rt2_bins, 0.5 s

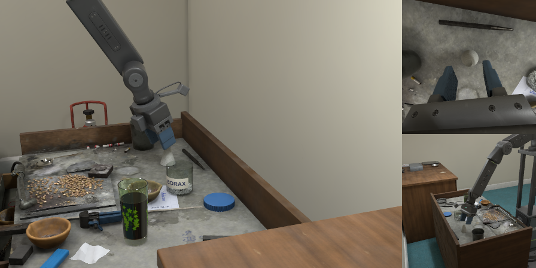R 559 55 521, 35 13 -93, 34 -94 0, 46. Camera 312 -1017 892, 30 90 -31, 95 -31 0

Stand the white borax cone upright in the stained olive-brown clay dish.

0 131 129 120 128 128 128 131
